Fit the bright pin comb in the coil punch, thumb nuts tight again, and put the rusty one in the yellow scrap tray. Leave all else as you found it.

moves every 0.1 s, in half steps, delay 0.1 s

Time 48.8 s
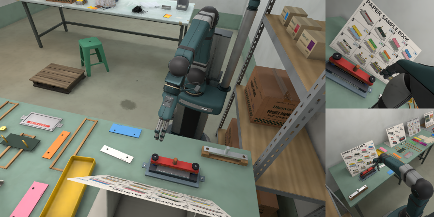C543 R512642375500600500459500409096t515488623i521606624m504606625e556572482

hold
R500496500
R500488500e500488500
R500476500e500474500
R500466500e500462500
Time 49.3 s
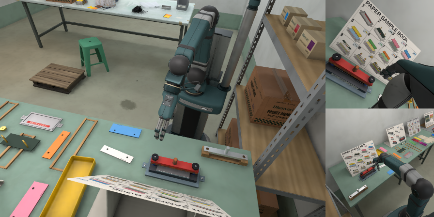C543 R512638375500600500459500409096t515488623i521606624m504606625e556570482

R500456500e500458500
R500446500e501456502
R500446500e501456502
R500454500e500456500
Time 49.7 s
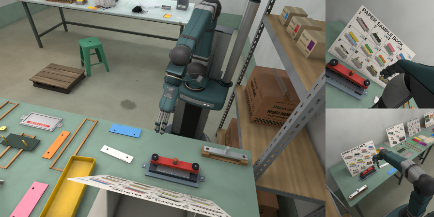C543 R512627375500600500459500409096t515488623i521606624m504606625e556561482

R500458500e500456500
R500458500e500456500
R500456500e500456500
R500456500e500456500
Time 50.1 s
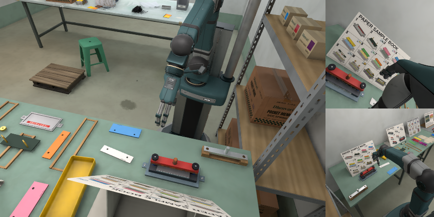C543 R512618375500600500459500409096t515488623i521606624m504606625e556551482

R500456500e500456500
R500456500e500456500
R500456500e500456500
R500456500e500456500
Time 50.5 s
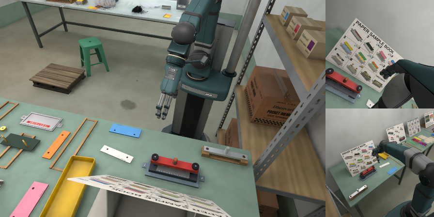C543 R512610375500600500459500409096t515488623i521606624m504606625e556542482

R500456500e500456500
R500456500e500456500
R500458500e500456500
R500460500e500456500
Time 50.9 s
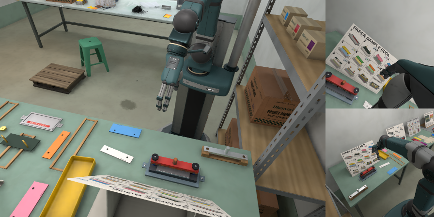C543 R512601375500600500459500409096t515488623i521606624m504606625e556533482

R500464500e499458498
R500472500e499462498
R498486501e499476498
hold
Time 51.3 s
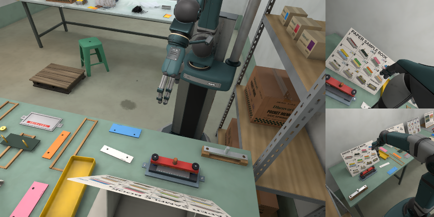C543 R512595375500600500459500409096t515488623i521606624m504606625e556525482

R500498500
hold
hold
hold
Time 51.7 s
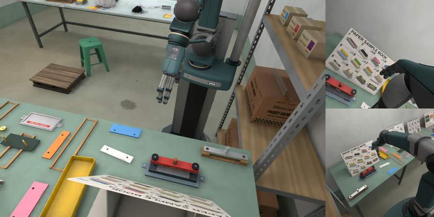C543 R512595375500600500459500409096t515488623i521606624m504606625e556525482

Rm500499500
R500500500i498500500m500485500
Ri496500500m500453485
Ri495500500m501446465
Rm502460454
Ri498500500m502483466
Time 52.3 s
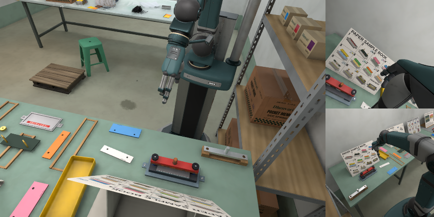C543 R512595375500600500459500409076t515488623i517605624m505553600e556525482

hold
Rm501499494
Rm500500498
R488504508500504500500t500511501i500489501
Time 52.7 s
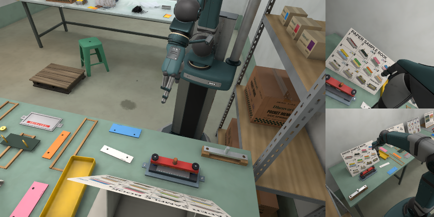C543 R512595375500600500459500409072t515488623i516605624m506544575e556525482

R467512519498508501500
R443522535496514502500t500514501i500486501
R425530548495520503500t500512500i500487500
R413534555493524503500t500512500i500487500
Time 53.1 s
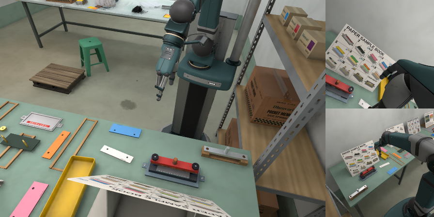C543 R504599380499600499452498412050t515502625i516591625m506544575e556525483

R408534560494524505500t500512500i500489500
R408534564495524504500t500511500i500495500
R410536568495524504500t500503500i500495500
R413536570496524506500t500502500
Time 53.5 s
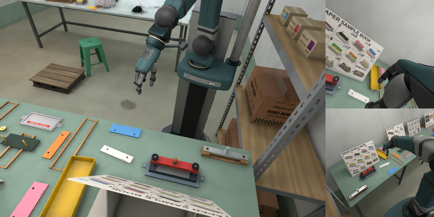C543 R486606391496600495438493422030t515516625i516578625m506544575e555525484

R416536576494524507500t500498500i499500500
R419536579494524507500t501512498i501488498m500500498
R421536582496526506500t500503500i500499500m500500499
R425536587496524506500t500514498i501487498m500500499
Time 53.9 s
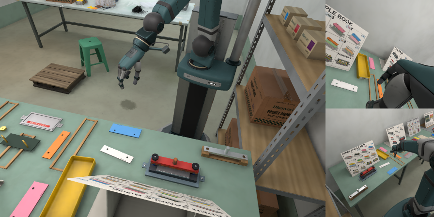C543 R470613406491599492426488434021t516521624i516571625m506544573e552525484

R430536592496524506500t499496501i499505501m500500501
R435534594496524506500
R438534595497524508500t500493501
R444536598499524507500
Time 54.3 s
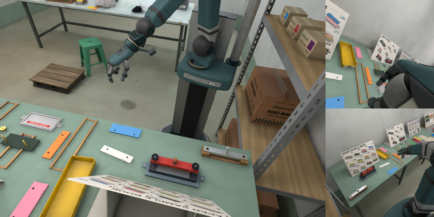C543 R455622426485598491415482451025t515519625i515574626m506544574e549526484

R447536601499526507500
R453536603499526507500
R458534605499526507500
R463536607499526507500
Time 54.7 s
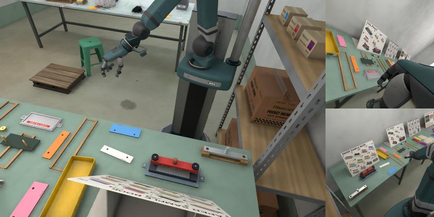C543 R446628443480598492409478465026t515518625i515575626m506544574e544526485

R466534608499526507500
R471534610500524509500
R478536611502524508500
R483536611501526506500
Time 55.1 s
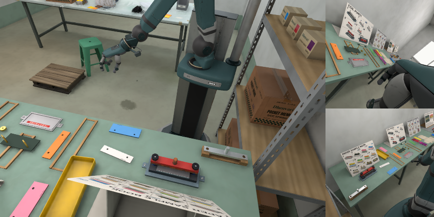C543 R440635464474596495405473482026t515518625i515575626m506544574e538528487

R487534611501526506500
R489534611502524508500
R492532607502524508500
R493528591501520506500
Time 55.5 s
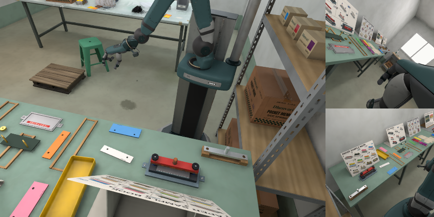C543 R437643488468595500405468501026t515518625i515575626m506544574e531530491

R496520568502514504500
R498512543502508504500
R499504522501504502500
hold
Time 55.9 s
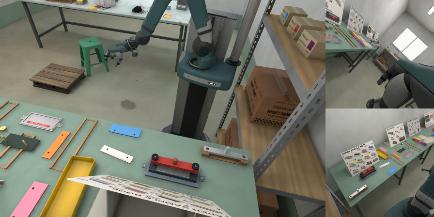C543 R436646498466594503406466508026t515518625i515575626m506544574e528531494

hold
hold
hold
R500500500
B502500506
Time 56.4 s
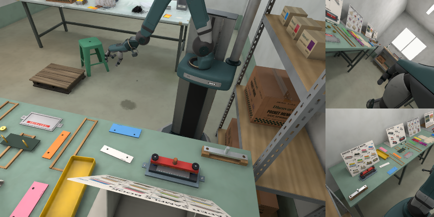C543 R436646498466594503406466508026t515518625i515575626m506544574e528531494

B506500518
B511500532
B516501543
R501500497 B519501554
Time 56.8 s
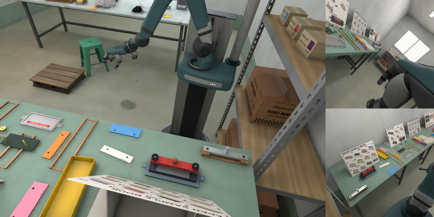C543 R436646480466594499406466499026t515518625i515575626m506544574e527531487

B522501563
B525502570
R499500498 B527502576
B528502578
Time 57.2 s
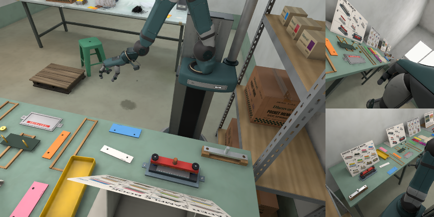C543 R439646448467594493408466482026t515518625i515575626m506544574e528531470

B528502579
B528502579
B527502575
B525502568
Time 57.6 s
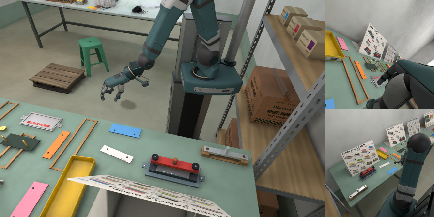C543 R454646405469594485415466459026t515518625i515575626m506544574e534531451

B522501560
B518501551
B514501541
R501500502 B510501529
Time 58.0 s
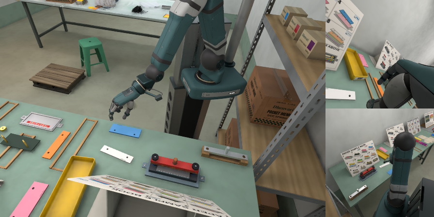C543 R466646385471594481421466448026t515518625i515575626m506544574e540531439

R499500503 B506500515
B502500507
B500500510
B499500520
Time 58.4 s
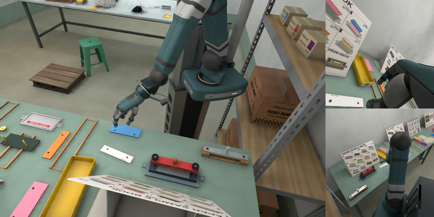C543 R469646381472594480423466446026t515518625i515575626m506544574e541531437

B500500531
B500500541
B500500550
R502500499 B500500559
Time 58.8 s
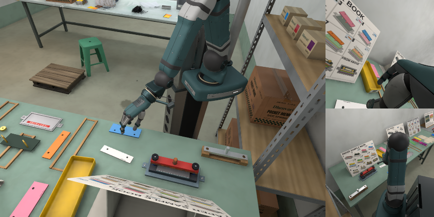C543 R480646371475594477430466437026t515518625i515575626m506544574e545531435

B500500566
B500500572
B500500577
R500498500 B500500581
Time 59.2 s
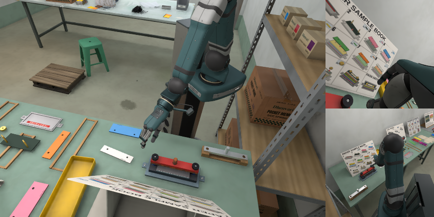C543 R505646354481594472446466423026t515518625i515575626m506544574e553531431

B500500583
B500500584
B500501583
B500501580
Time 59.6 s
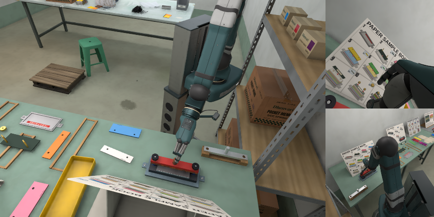C543 R535646343488594468467466412026t515518625i515575626m506544574e563531430

B500501577
B500501572
B500501565
B499501557
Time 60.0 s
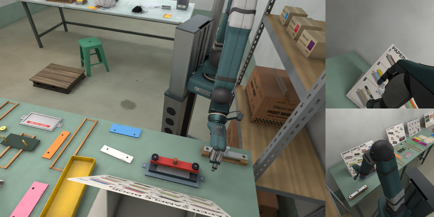C543 R559646340494594466483466408026t515518625i515575626m506544574e572531431

B499501549
B500501540
R500500500 B500501530
B500501519
